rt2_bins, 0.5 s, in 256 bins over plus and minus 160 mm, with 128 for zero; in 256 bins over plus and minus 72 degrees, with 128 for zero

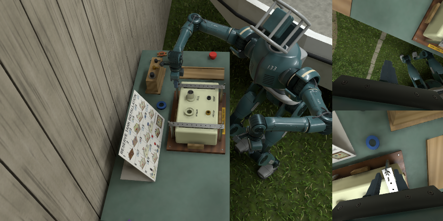R 467 -320 171, 0 0 -100, -69 -73 0, 36. L 491 331 291, -1 0 -100, -51 -86 0, 0. Base. Camera 1167 837 1593, -29 -56 -78, -84 54 -8

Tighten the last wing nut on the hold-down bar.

0 128 128 127 128 128 128 255 128 128 128 128 128 128 255 128 128 128
